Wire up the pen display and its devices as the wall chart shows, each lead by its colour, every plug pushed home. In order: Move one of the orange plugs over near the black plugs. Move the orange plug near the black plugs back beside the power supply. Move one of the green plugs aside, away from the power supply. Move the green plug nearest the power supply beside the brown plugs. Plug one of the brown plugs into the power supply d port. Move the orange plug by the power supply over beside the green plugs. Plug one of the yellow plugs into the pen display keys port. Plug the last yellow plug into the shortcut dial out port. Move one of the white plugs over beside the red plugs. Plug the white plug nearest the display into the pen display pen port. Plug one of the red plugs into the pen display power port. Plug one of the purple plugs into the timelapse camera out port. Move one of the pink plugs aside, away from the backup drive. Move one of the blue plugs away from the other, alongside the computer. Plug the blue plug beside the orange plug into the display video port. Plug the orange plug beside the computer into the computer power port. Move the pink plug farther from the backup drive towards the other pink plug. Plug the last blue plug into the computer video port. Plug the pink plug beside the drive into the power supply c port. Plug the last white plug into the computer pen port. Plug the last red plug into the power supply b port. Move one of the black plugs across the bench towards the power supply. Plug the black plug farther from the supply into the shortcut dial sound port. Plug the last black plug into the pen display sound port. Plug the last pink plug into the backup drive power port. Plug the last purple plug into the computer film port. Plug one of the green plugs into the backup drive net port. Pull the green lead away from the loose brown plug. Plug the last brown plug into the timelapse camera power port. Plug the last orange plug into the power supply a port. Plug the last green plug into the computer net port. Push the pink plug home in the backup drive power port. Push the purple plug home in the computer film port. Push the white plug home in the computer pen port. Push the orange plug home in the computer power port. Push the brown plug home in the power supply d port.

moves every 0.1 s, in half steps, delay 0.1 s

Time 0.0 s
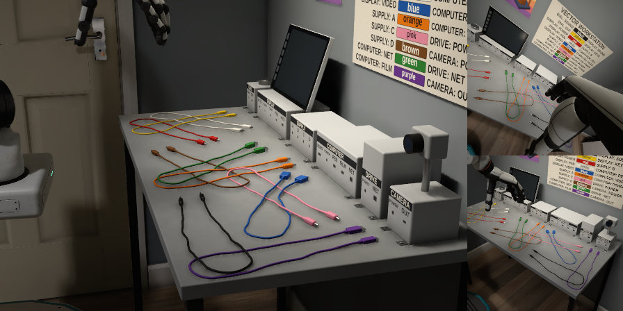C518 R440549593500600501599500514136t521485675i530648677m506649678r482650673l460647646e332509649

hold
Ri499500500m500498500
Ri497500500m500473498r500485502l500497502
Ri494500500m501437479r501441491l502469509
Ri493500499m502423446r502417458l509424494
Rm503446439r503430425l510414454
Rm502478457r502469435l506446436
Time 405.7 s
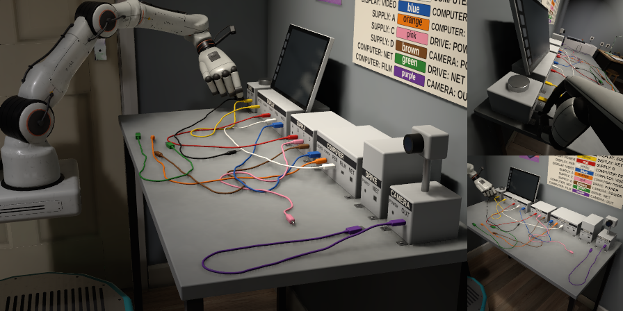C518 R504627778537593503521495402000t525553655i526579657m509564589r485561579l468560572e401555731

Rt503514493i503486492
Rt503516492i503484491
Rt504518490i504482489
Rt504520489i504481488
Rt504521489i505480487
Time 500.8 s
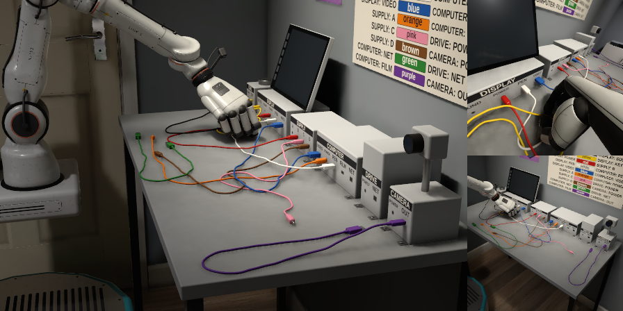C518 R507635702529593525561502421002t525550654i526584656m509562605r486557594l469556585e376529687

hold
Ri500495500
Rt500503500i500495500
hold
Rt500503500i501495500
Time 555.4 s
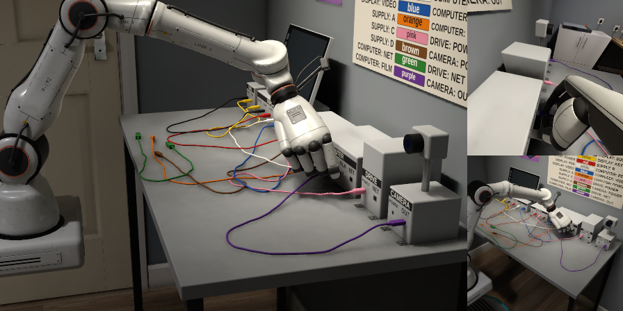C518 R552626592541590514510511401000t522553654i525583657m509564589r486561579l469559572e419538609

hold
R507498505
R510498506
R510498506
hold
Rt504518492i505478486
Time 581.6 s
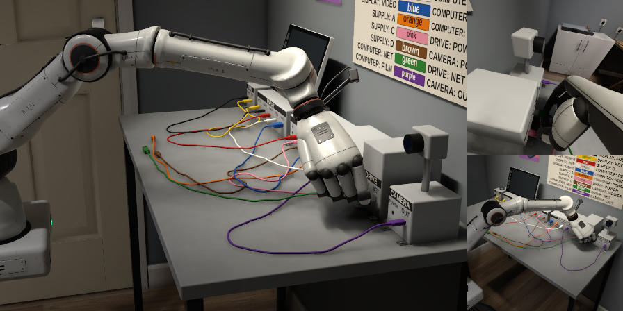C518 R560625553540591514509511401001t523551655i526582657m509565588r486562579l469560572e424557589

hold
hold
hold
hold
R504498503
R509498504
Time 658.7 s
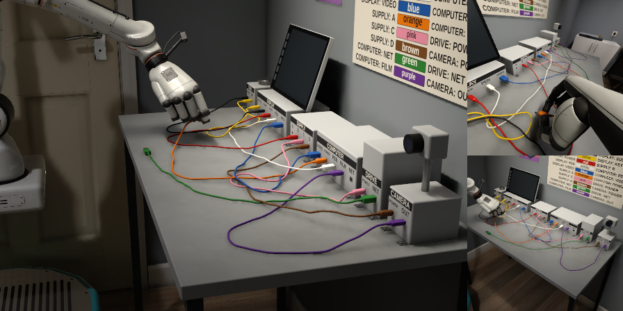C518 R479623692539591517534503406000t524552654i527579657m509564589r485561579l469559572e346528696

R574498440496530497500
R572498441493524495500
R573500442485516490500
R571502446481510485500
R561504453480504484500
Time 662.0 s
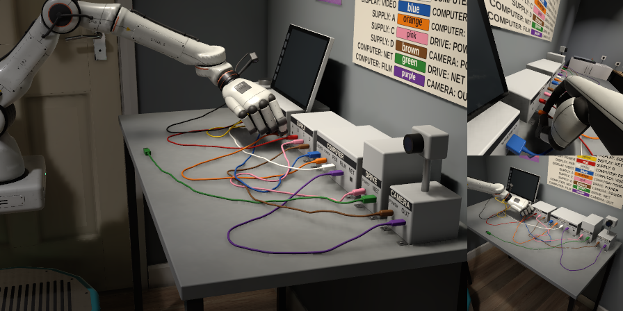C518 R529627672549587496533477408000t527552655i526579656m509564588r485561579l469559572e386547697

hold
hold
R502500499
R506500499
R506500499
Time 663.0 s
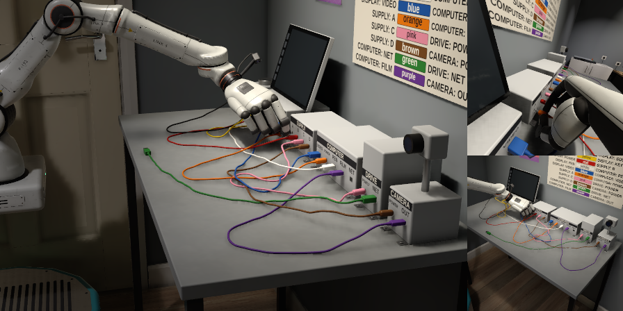C518 R531627672549587496533477408000t527552654i527579656m509564588r485561579l469559572e387548697

R511496503
R508498502
R503498501
hold
hold
R504498503
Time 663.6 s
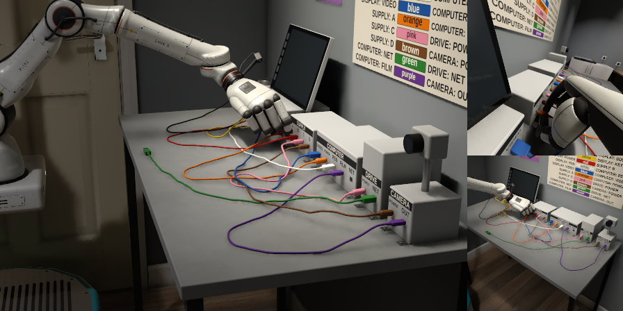C518 R532627672549587496533478408000t526552654i527579656m509564588r485561579l469559572e388549697

hold
R504498503
hold
hold
R507498505
R510500506
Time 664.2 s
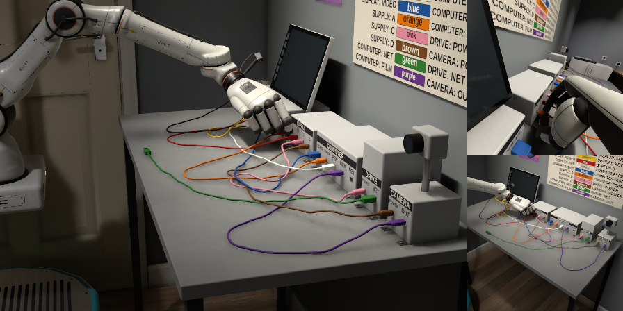C518 R533627672549587496532478408000t525552654i527579656m509564588r485561579l469559572e389549697

R508500507
hold
hold
R511500508
R514500509
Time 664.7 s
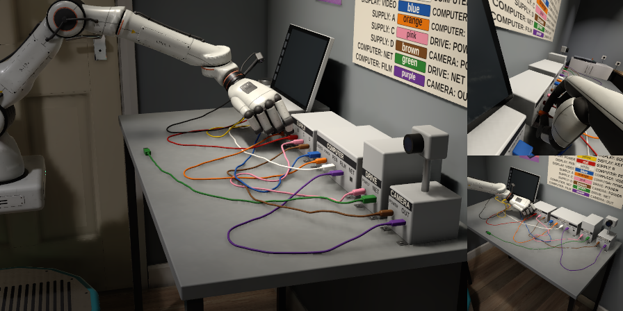C518 R533627672549587496532478408000t525552654i527579656m509564588r485561579l469559572e389550697

hold
hold
R508500507
R511500508
Rt502520489
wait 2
R504498503t502511496i502489495
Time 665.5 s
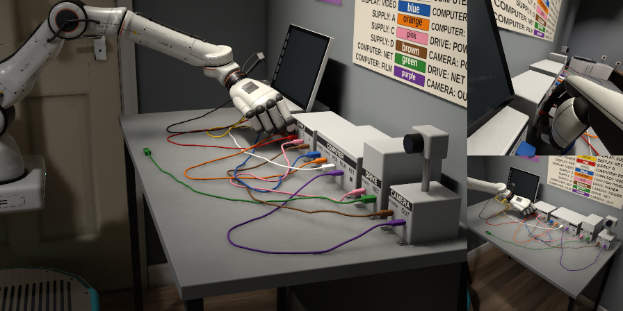C518 R534627673549587496532478408000t524552654i526579656m509564588r485561579l469559572e390551697

R498498501t501500500i500499500
R496498500t500499500i500501500
R498498501t500498500i500501500
Rt500498499i500502499
Rt500497500
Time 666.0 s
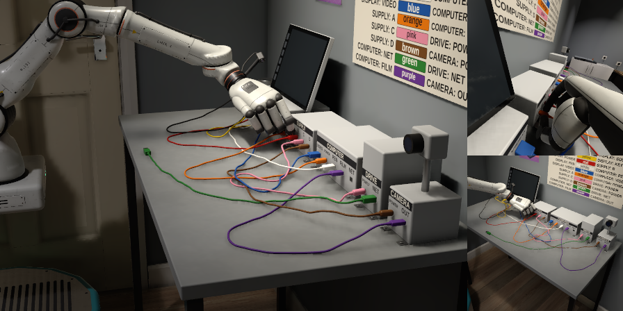C518 R534627673549587496533478408002t525550654i526581657m509564588r485561579l469559572e390550697

Rt500496500i499506499m500498506r500498505l501498504
Rt500498501i499505500m500497510
Rm500498512r500498510l501497508
Ri500500501m500500509r500499507l500499505
Rm500501506r500500505l501499503
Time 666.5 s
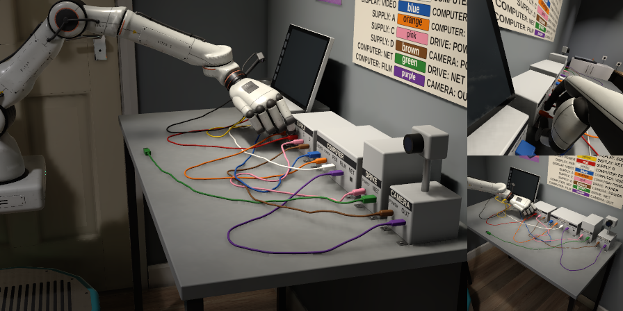C518 R534627673549587496533477408007t525546655i525587656m509561600r486558587l469556579e389550697

Rr500500503l501500502
Rm499500502r500500503l501500502
Rl500500502
R490488499503498501500t499498500i499502500m500500501r500499502l500500503
R466456491510494506500t500498500m500500501
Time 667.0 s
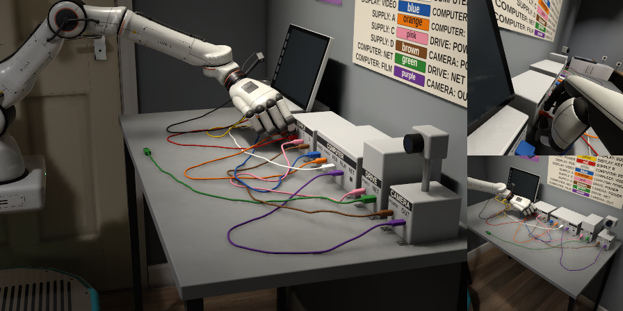C518 R533627673548587497533478408007t525546655i525587657m509562605r486558593l469556583e389549697

R438434481519488510500l501500502
R418444478523482513500
R411466478524476514500
R416482479516470512500
R424492482508466507500
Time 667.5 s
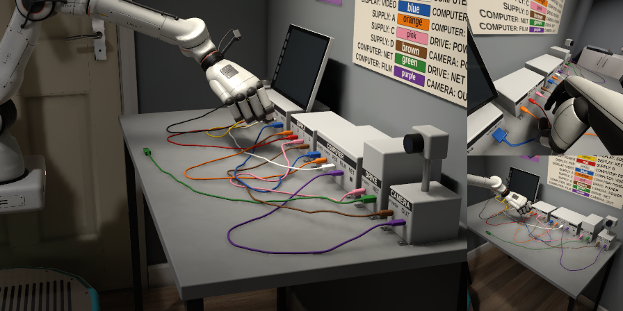C518 R513615669538590519551497414009t525545655i525589657m509562605r486557594l470556585e368536690

R427500483505464504500
R432500484504464503500
R440498485501468502500
R445500486501470502500
R446500488501472502500
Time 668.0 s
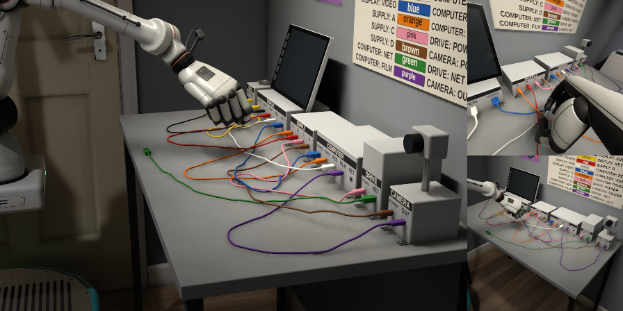C518 R496616665529591531575499434009t525545655i525589657m509562605r486557594l470556585e354530687

R446500488503472501500
R443500487503470501500
R445500486501468502500
R443498487501468502500
R433500486503464501500
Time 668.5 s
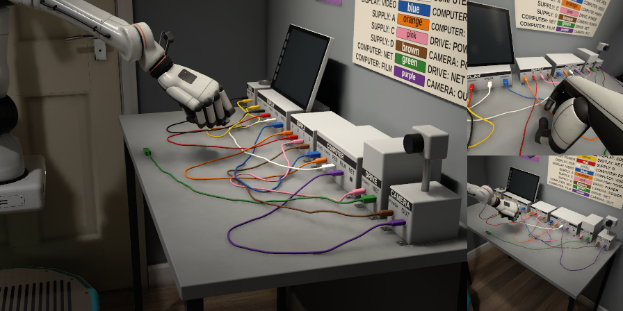C518 R480616662519591537590499456009t525545655i525589657m509562605r486557594l470556585e346529686

R425502484503458501500
R417504481501454502500
R407512480501448502500
R404518479504446503500
R414522480505452504500
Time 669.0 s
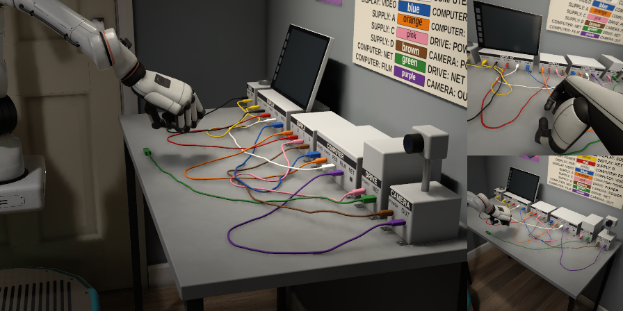C518 R457618657502591541600498499009t525545655i525589657m509562605r486557594l470556585e344529683

R429520486503460505500
R447516490502470504500
R464512492502478504500
R482506496
hold
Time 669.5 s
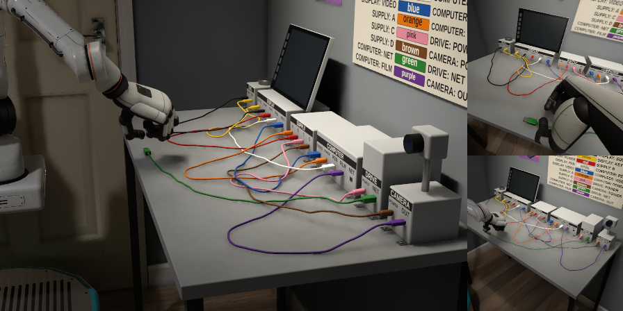C518 R444622654492591541597498522009t525545655i525589657m509562605r486557594l470556585e346529679

hold
hold
hold
hold
R499502503
hold
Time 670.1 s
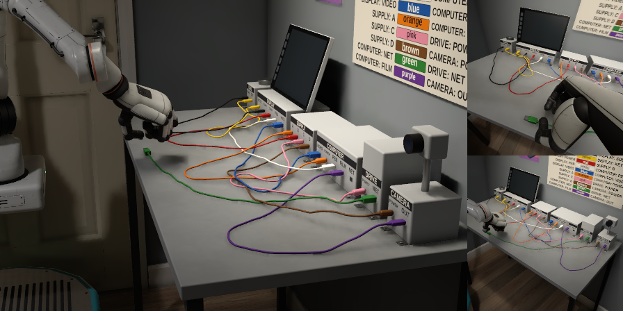C518 R444622654491591541597500523009t525545655i525589657m509562605r486557594l470556585e346530679

hold
R498498501
hold
R497506506500498500500
R491530525499496503500
R489550538498496505500
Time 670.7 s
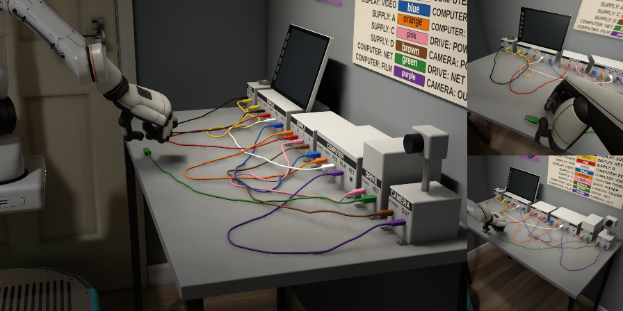C518 R443625656489591541597500524009t525545655i525589657m509562605r486557594l470556585e347530679

R491550530
R495538512
R497526504500500500500
R498518501
hold
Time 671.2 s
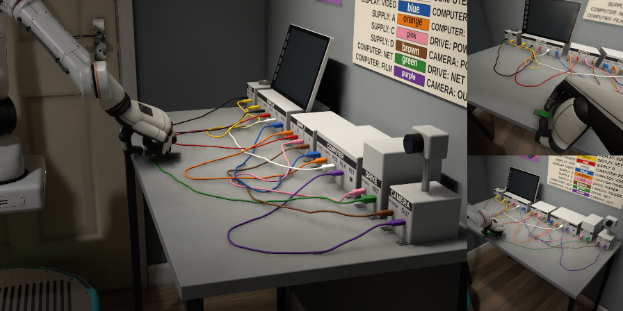C518 R442635660487591540597502525009t525545655i525588656m509562605r486557594l470556585e348530678

hold
Rt500502500i500500501
Rt499506500i500496501
hold
Ri500496500
Rt500502500i500495500
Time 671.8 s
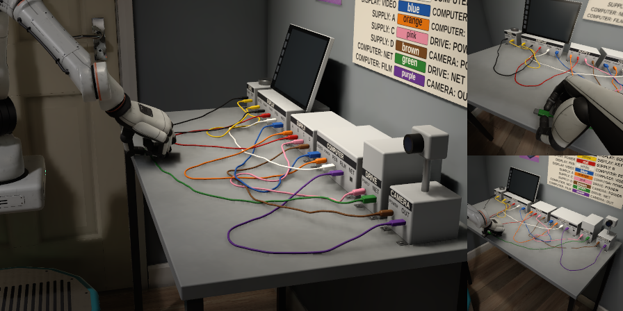C518 R442635660488591540597502525002t524550654i525585656m509561605r486557594l470556585e348530678

Rt500498500i500499500
Rt501506497i501493497m500500498r500500498l500500498
Rt502514493i503486493m500500495r500500496l501500496
Rt503519490i504482490r500500496
Rm500500495r500500496l501501496
Rt502519491i502481490m500500496r500500496l501501496
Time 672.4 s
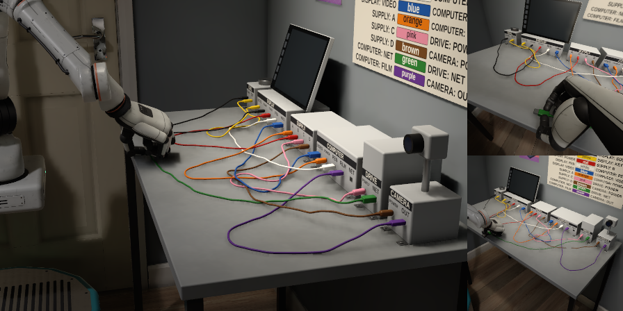C518 R442635660488591540597502525000t525552653i528582655m509562600r486557590l470556581e348530678

Rm500500496r500501496
Rt502517492i502482491m500500496r500501496l500501497
Rt503519491i504481490m500500496r500501496l500501497
R506484511500508500500m500500496r500501496l500501497
R512460523500520500500m500501496r500501497l500501497
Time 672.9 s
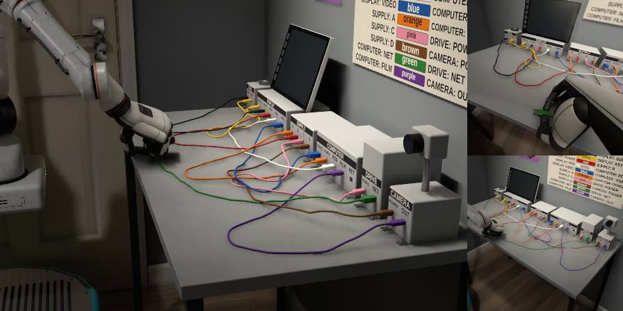C518 R442635660488591540597502524000t525552654i531582656m509562594r486558583l470558575e347530679

R517456532500528500500t502519490r500501497
R521474534500534500500i497482489m500502498r499502498l500501498
R522488532500538500500
R520490524499538498500
R519490519499536498500t503519490m500500499r500502499
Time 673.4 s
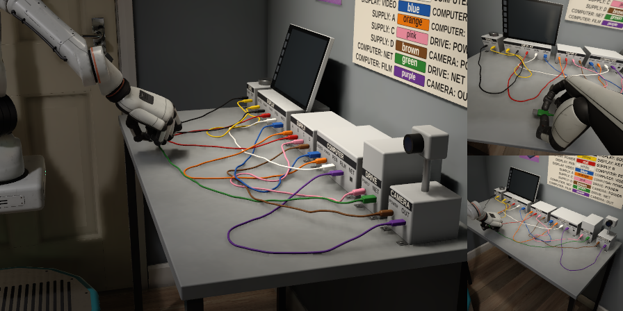C518 R448628668499590543600503495000t525552654i531582656m509564590r486560580l469559572e336527689

R520492516499538498500
R520492516499538498500
R517492516497538499500
R518494513497536499500
R517494511497534499500
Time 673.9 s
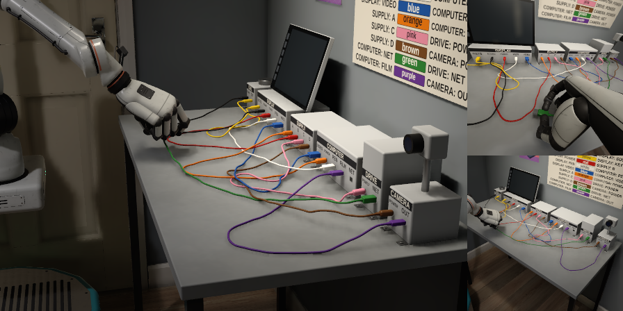C518 R454626672514590540592503460000t525552654i530582656m509564589r486561579l469559572e327527695

R515494508498532501500
R514494506497528499500
R514496504499524498500t504519491i499481489
R514496504500524500500
R513496502498524501500
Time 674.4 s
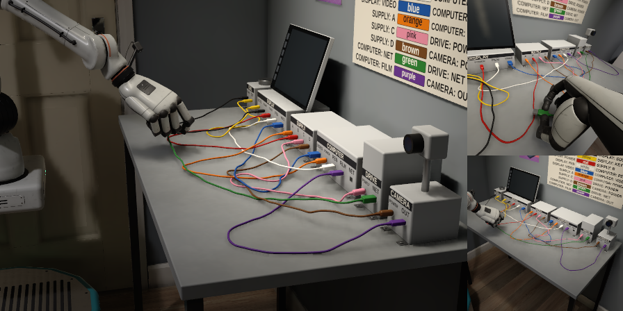C518 R459625674525590535578503437000t526552654i532582656m509564589r486561579l469559572e324527695

R513496502497524499500
R514496501499524498500t504519490i496481488
R515496503500526500500
R515496503500528500500
R517494502498532501500i501482489
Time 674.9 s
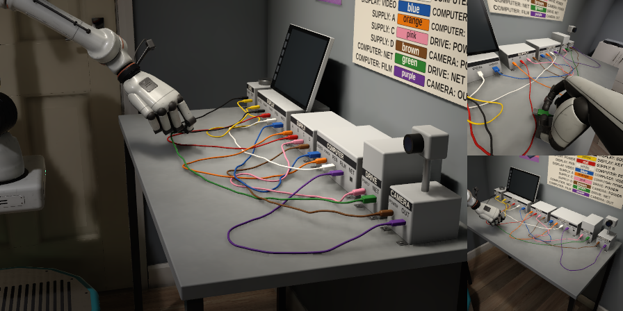C518 R463624674532590528561503421000t527552654i527582656m509564589r486561579l469559572e325527694

R519494501498536501500
R522494499500538500500
R522496495500538500500
R521496493500538500500
R522494490500538500500
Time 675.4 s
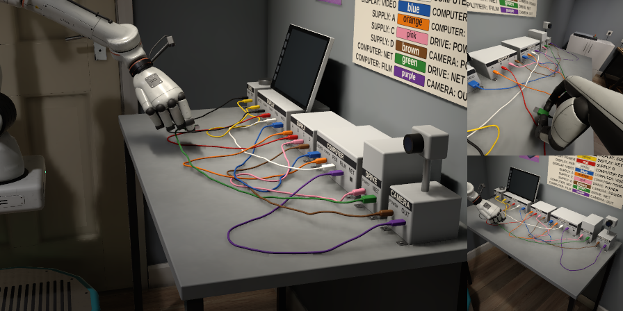C518 R469623673539591516532503405000t527551654i526582656m509564589r486561579l469559572e335527693

R521496489498538501500
R521496489498538501500
R521496489500538500500
R521498489500538500500
R521498489500538500500
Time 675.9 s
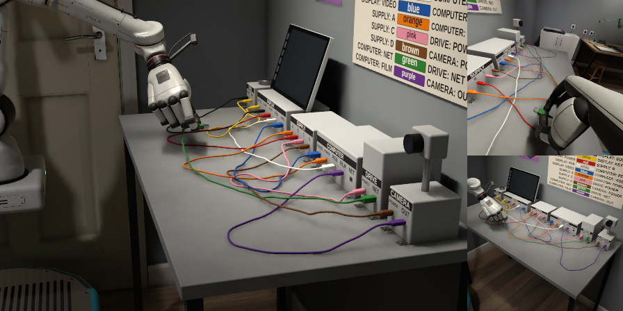C518 R475621669543590501496502400000t527551654i526582656m509564589r486561579l469559572e350529695

R523496488500538500500
R518496491500528500500
R507500496501512502500
hold
R497500499500500500500t501518490i503484491
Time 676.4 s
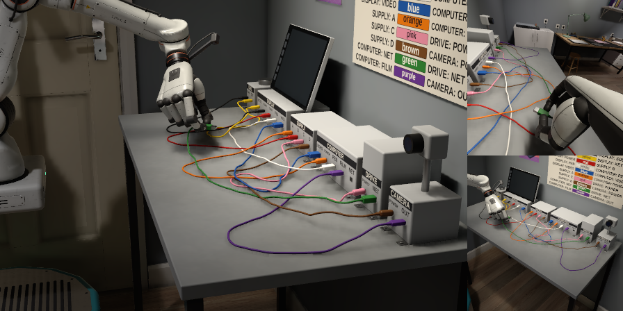C518 R479621667541591491473503404000t527551654i526582656m509564589r486561579l469559572e360532696

Rt501514493i502488494m500501499r499501499l500501499
R497498499t500509495i501492496m500501498r499501498
Rt500508496i501493497m500501499r500501499
Rl501499500
R498496496m500500501r500500501
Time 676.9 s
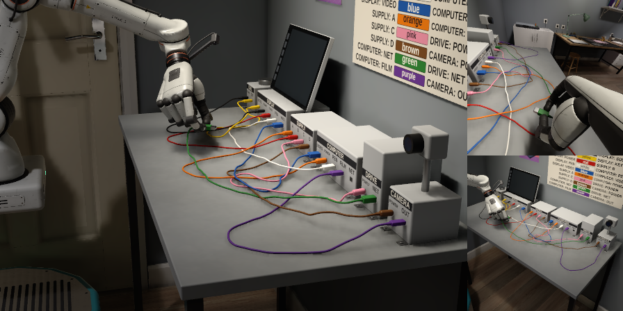C518 R479621667541591491473502404001t526551654i526582656m509565587r486562578l468560571e360532696

hold
hold
hold
R505494459500504500500
R511492419498508501500
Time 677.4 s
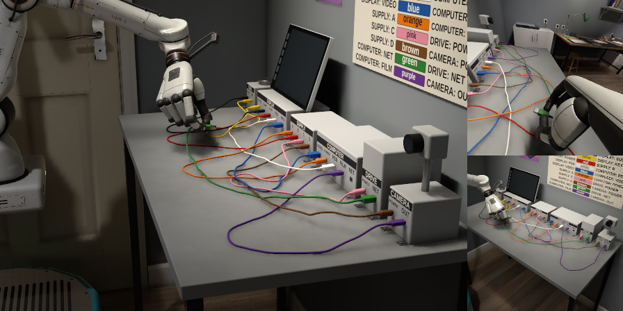C518 R479620666541591491472502404001t526551654i526582656m509565588r486562579l469559571e361532696

R513492402498510501500t501511495i502491495l501500501
R514490404497510499500t501513494i502489494
R512488405497510499500t501515493i502487493
R511488403497510499500t502517491i503485492
R512490405497510499500t501515492i502487493
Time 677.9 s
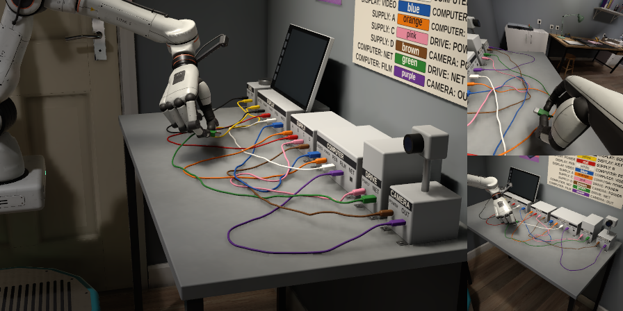C518 R484618640539591486464501407001t526551654i526582656m509565588r486562579l469559572e368535689

R512490412497508499500t501512494i502489494
R506492444497506499500t501515493i502487493
R499496482t501517492i503485492
Rt502519490i504483490
Rt501515493i502486493r500500499l500500499
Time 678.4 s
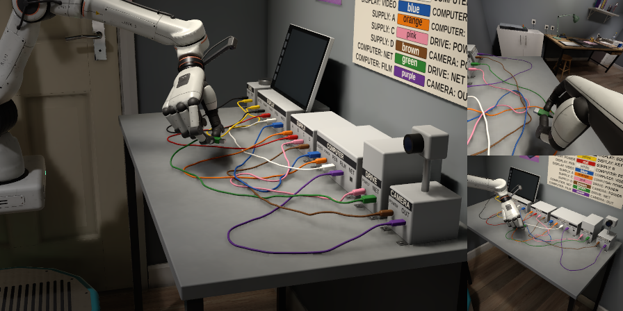C518 R486617625538591483459500409001t526551654i526582656m509565588r486562579l469559572e372538686

Rt501510495i501490495m500500499r500501498l500501499
Rt501508496i499492496
R499498503t501509496r499500500l501500500
Rt501508496m500500501
Rl501499501
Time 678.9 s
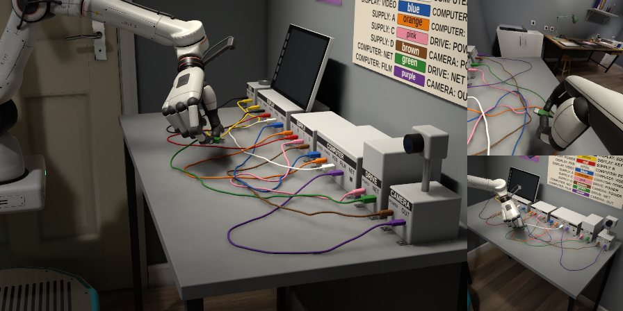C518 R486617625538591483459500409001t525551654i526582656m509565587r485562578l468560571e372538686

R498498501
hold
hold
hold
B505496500
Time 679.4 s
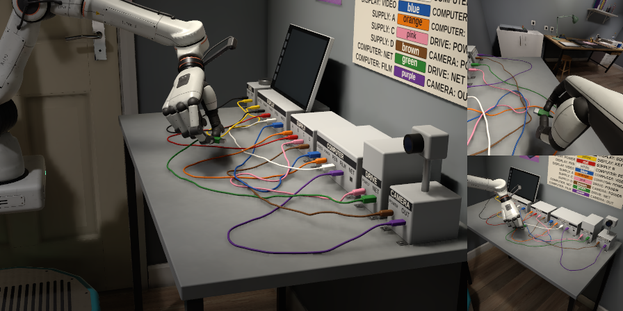C518 R486617625538591483459500409001t525551654i526582656m509565589r485562579l469559572e372538686

B516489499
Rt501509496m500499500 B528480499
B538473498
B541470498
B539472498
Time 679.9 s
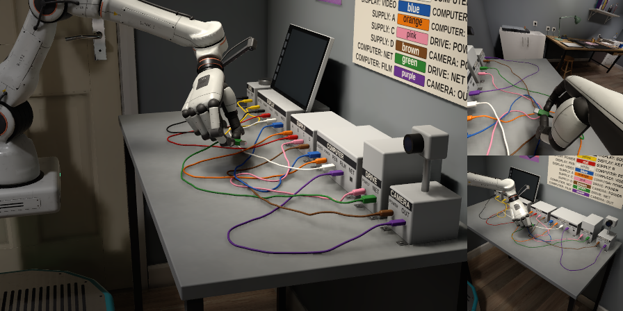C518 R504617617538591483459500409000t525551654i526582656m509564589r485562579l469559572e390538678

B531478499
B519486499
hold
hold
Rt500508496
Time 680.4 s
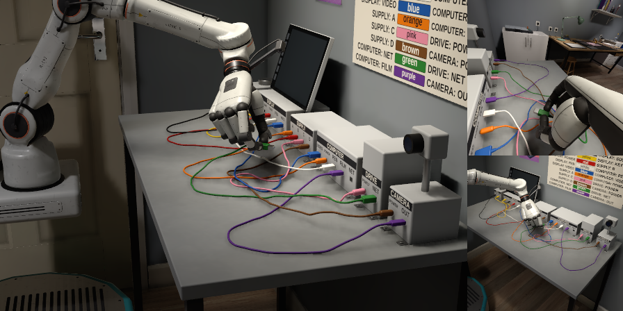C518 R513616612538591483458500409000t525551654i526582656m509564589r485562579l469559572e400538674

hold
hold
hold
hold
R512504471502486499500
R527508440502472499500
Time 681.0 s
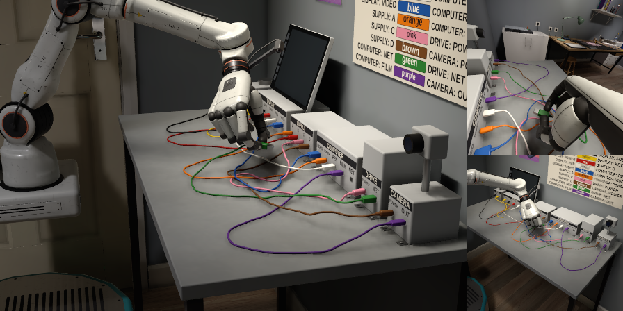C518 R514617612538591483459500409001t525551654i526582656m509564589r485562579l468559572e400538673

R532512424504466498500t501511495i502490495
R532508428503466496500t501513494i502488494
R532506428503466496500t502515493i503486493
R533506430503466496500t502517492i503484492
R532506428503466496500t503519490i504483490
